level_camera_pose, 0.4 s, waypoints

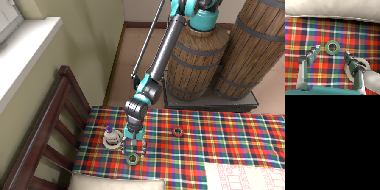R -57 780 240, -9 91 -40, -97 0 23, 82. Camera 851, -1 80 60, 100 2 0
R486695310491591460403500523082

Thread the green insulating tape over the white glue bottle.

R484706307
